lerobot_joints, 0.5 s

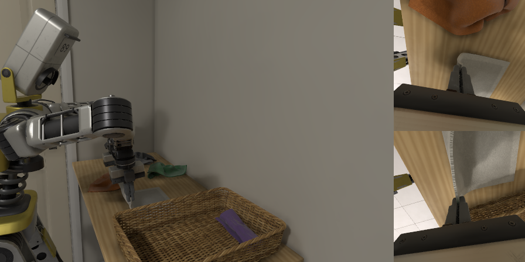R joints 114 43 -126 129 -94 64 -10, 350 -159 102, 10 0 -100, 99 5 10, 3. L joints 91 29 -103 120 78 -80 6, 353 67 85, 10 0 -99, 99 5 10, 4. Torso joints 446. Base. Camera 180 -1028 532, 43 88 -21, 90 -43 4
{"right_j1.pos": 113.8, "right_j2.pos": 43.0, "right_j3.pos": -125.6, "right_j4.pos": 128.9, "right_j5.pos": -93.9, "right_j6.pos": 63.7, "right_j7.pos": -10.2, "right_grip.pos": 2, "left_j1.pos": 90.9, "left_j2.pos": 29.0, "left_j3.pos": -102.6, "left_j4.pos": 120.2, "left_j5.pos": 78.4, "left_j6.pos": -79.6, "left_j7.pos": 5.5, "left_grip.pos": 3, "t1.pos": 445.8, "forward.pos": 0.0, "left.pos": 0.0, "turn_left.pos": 0.0}

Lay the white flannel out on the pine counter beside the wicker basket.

{"right_j1.pos": 112.4, "right_j2.pos": 40.1, "right_j3.pos": -123.4, "right_j4.pos": 116.2, "right_j5.pos": -83.1, "right_j6.pos": 66.1, "right_j7.pos": -22.2, "right_grip.pos": 0, "left_j1.pos": 90.4, "left_j2.pos": 28.7, "left_j3.pos": -101.3, "left_j4.pos": 111.6, "left_j5.pos": 83.0, "left_j6.pos": -79.2, "left_j7.pos": -4.0, "left_grip.pos": 0, "t1.pos": 449.0, "forward.pos": 0.0, "left.pos": 0.0, "turn_left.pos": 0.0}
